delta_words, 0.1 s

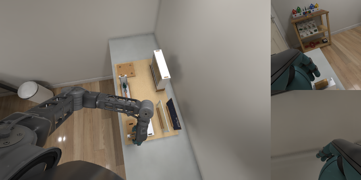R 288 -286 -52, 49 -36 79, -18 -93 -31, 96, tips 15 -12 123, 21 106 124, 4 106 125, -13 107 122. L -8 723 -1, -33 94 -6, -18 0 98, 37, tips 15 -22 125, 24 -74 125, 6 -74 125, -10 -40 66. Base. Head 29 68. Camera 914, 0 93 37, 100 0 0

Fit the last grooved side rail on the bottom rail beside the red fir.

R right 0i500500500r500500500 L left 7 down 19 near 1 tipaway 0 close 9t500496500i500505500m500504500r500500501 B500500500
